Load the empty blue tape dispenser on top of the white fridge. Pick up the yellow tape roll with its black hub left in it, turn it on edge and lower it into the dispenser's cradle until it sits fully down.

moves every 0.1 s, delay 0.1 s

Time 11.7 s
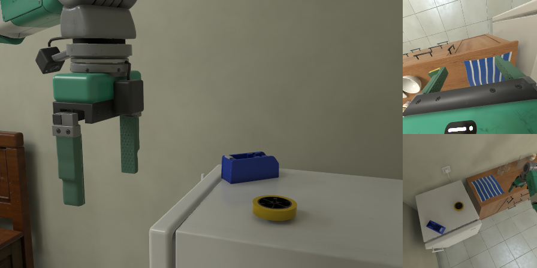C511 R473534367500600500530500595110e405480420

hold
B500502498
B500509494
B500518489
B500527483
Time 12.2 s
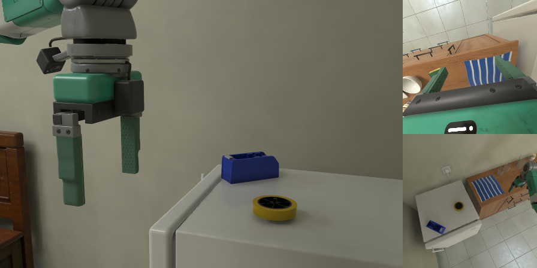C511 R474534368500600500532500595110e407480423

B500535476
B499544471
B497551467
B496556463
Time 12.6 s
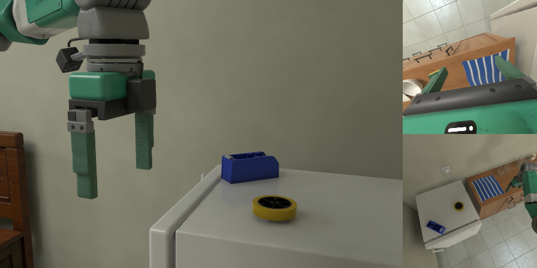C511 R477534374500600500539500592110e415480434

B494561460
B492566457
B490569455
B487569454
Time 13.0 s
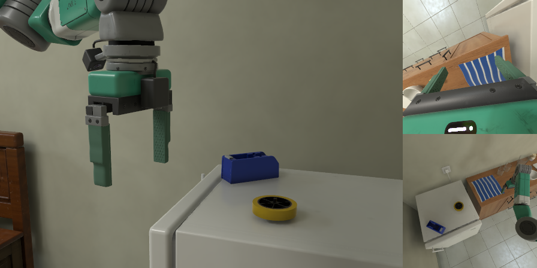C511 R481534386500600500552500585110e426480452

B484568455
B482568455
B481565456
B480560459
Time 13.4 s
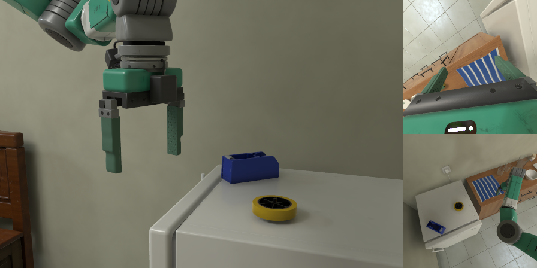C511 R482534396500600500562500579110e437480470

B479554462
B480548465
B482542469
B484535475
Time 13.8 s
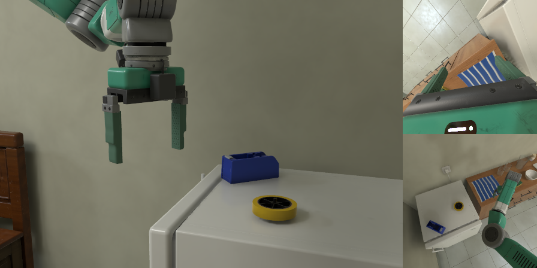C511 R481534406500600500570500572110e444480484

B486527480
B492514485
B498504491
hold
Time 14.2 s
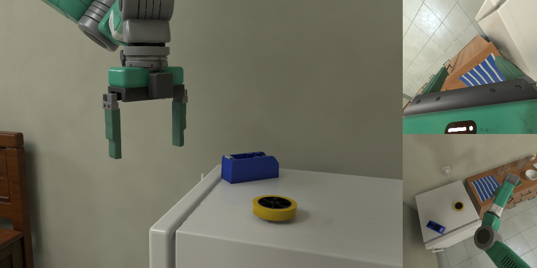C511 R479534409500600500573500568110e447480489

hold
hold
hold
R504498505503503500500
R509495510505506501500
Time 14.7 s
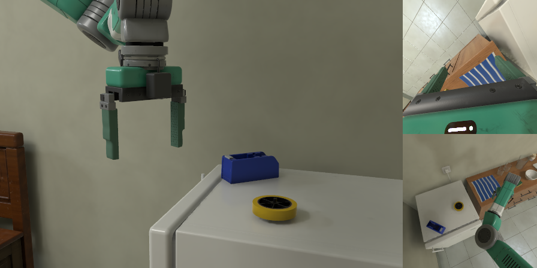C511 R479534409500600500573500568110e447480488

R515491515508508501500
R517490520510510501500
R521488523512512501500
R523488525513513501500
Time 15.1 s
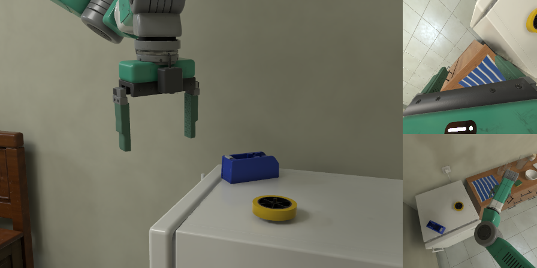C511 R486531416500599513582493557110e451473487

R524487525514513501500
R523487526514514501500e511477492
R524486526514514501500e510477493
R524485526514514501500
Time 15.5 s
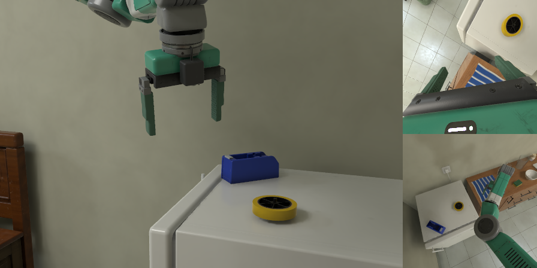C511 R496525427503595532592485537110e455464484

R524485525514514501500
R524486525514513501500
R525486525514513501500
R525485526514514501500
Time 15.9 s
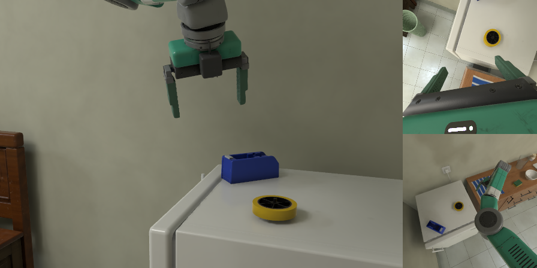C511 R507519437509586549597481514110e457457482

R525485526514514501500
R525485525514514501500
R525486524514514501500e504485500
R525486524514514501500
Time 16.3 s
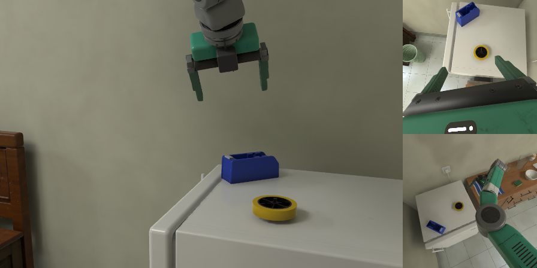C511 R517513448519575563598483490110e459451482

R526484524513514501500
R525485523513514501500
R525485524514514501500
R525485523514514501500
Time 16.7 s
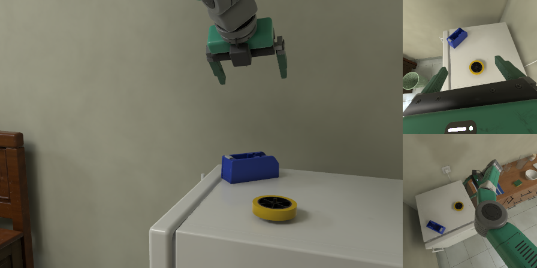C511 R528507458532562572594489467110e460447484

R523487520512512501500
R520488517510511501500
R515491513508508500500
R510494509506506500500
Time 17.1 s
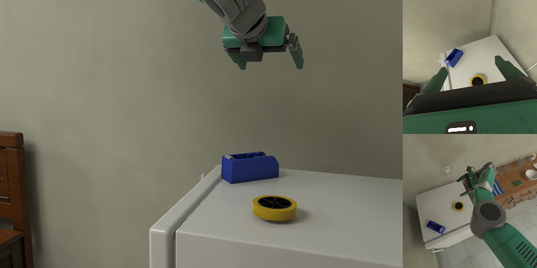C511 R538501467544550574587498450110e461444487

R506496505
R503498503501502500500
hold
hold
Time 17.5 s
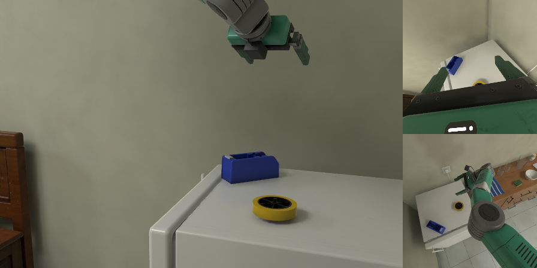C511 R540500469548547574584500446110e461443489

hold
hold
R500502500
R500506500e500503498
R500511500e500507499
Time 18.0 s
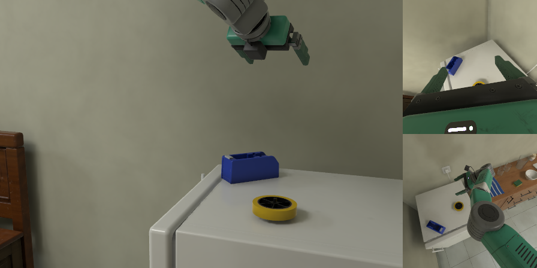C511 R540501469548547574584500446110e461444488

R500514500e501514499
R499517500e501518500
R500521500e500521499
R500525500e499523498
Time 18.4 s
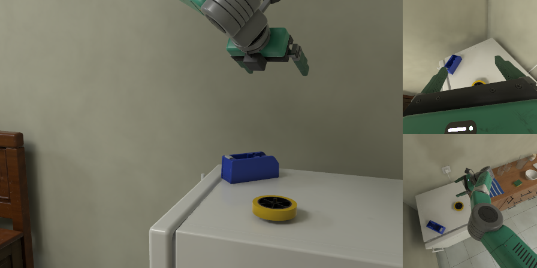C511 R540507469548547574584500446110e461451488

R500522500e500520498
R500520500e500519499
R500516500e501517500
R499517500e501518501
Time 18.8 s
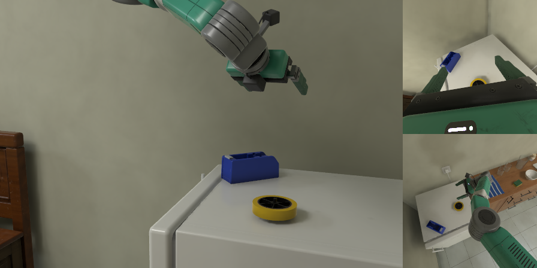C511 R540517469548547574584500446110e461459488

R500521500e500521500
R500519500e500519499
R500516500e501516499
R500518500e500518500
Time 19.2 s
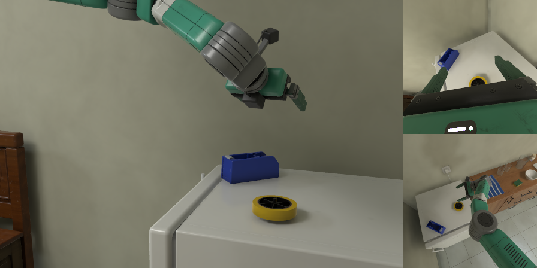C511 R540524469548547574584500446110e461467488

R500518500e500518500
R500517500e500517500
R500517500e501517499
R500519500e500519499
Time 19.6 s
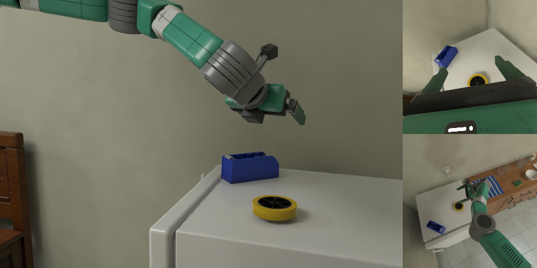C511 R540532469548547574584500446110e461474488

R500516500e501517499
R500516500e501518500
R500518500e501519500
R500521500e500521500
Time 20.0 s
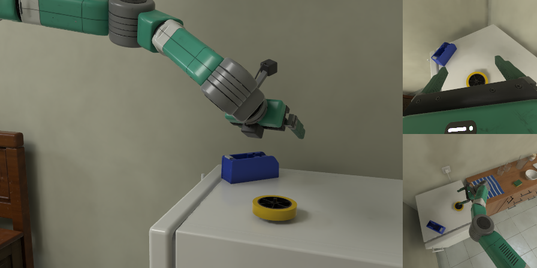C511 R540539469548547574584500446110e461482488

R500520500e500520500
R500520500e500520499
R500518500e500518499
R500515500e501515499
